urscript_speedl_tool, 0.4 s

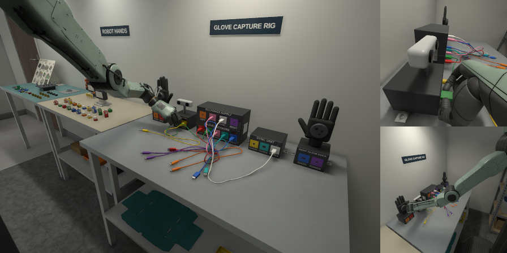R -76 433 1047, 40 87 29, 67 -6 -74, 6, tips 17 40 127, 23 76 134, 8 54 76, -13 52 68. Base. Camera 467, 0 40 92, 100 -1 0

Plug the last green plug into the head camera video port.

speedl(in_tool([-0.008, 0.004, -0.002, 0.00, 0.00, 0.00]), a=5)
rq_move(225)
set_thumb([0.004, -0.019, 0.003])
set_index([-0.001, 0.022, -0.004])
set_middle([0.000, -0.002, 0.010])
set_ring([0.000, -0.002, 0.007])
set_base([0.001, 0.000, 0.001])
